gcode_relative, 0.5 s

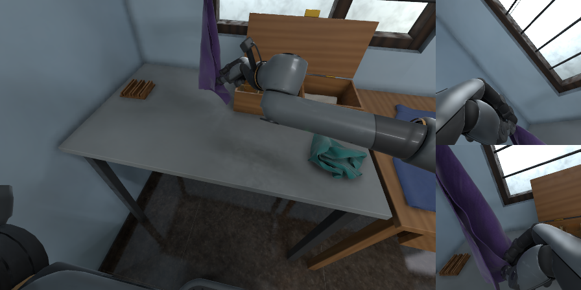R 629 113 213, 8 82 -57, 100 -9 0, 0, tips 18 46 120, 24 57 124, 6 52 122, -14 43 56. L 649 136 440, 39 30 -87, -71 -50 -50, 0, tips 16 -46 121, 24 -54 124, 6 -48 121, -14 -43 57. Base. Head 12 49. Camera 127 15 509, 65 13 -75, 20 -98 0

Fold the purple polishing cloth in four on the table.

T1 G91 G1 X8.4 Y-60.9 Z12.1 A-12.9 B-0.4 C2.1 S0.0
T2 G91 G1 X8.4 Y9.2 Z-15.8 A-2.6 B3.5 C-5.6 S0.0
